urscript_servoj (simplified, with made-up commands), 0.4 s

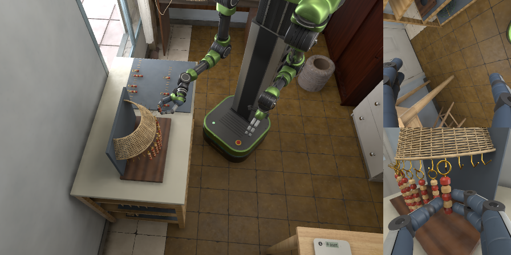R joints -2 -8 103 76 -34 18, 635 -156 146, 99 -8 -10, -8 -100 0, 11, tips 0 -14 145, 12 14 147, -12 14 147. L joints 8 -34 134 0 -108 0, 300 252 22, 52 7 -85, -84 -11 -53, 126, tips 0 75 145, 12 -74 147, -12 -74 146. Torso joints 595. Base. Camera 1095 526 1340, -36 -35 -86, -70 71 0
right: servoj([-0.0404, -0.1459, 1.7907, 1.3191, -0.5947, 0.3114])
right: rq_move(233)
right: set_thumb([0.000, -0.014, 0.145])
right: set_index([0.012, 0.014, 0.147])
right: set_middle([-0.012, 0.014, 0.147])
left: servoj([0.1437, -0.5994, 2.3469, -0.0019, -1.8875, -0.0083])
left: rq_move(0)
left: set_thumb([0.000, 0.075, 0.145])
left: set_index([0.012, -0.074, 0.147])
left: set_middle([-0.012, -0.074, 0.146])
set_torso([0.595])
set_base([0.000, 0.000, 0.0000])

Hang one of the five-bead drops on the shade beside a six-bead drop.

right: servoj([-0.0228, -0.0624, 1.6933, 1.3483, -0.6129, 0.2778])
right: rq_move(255)
right: set_thumb([0.000, -0.011, 0.144])
right: set_index([0.012, 0.012, 0.146])
right: set_middle([-0.012, 0.012, 0.146])
set_base([0.000, 0.000, -0.0001])
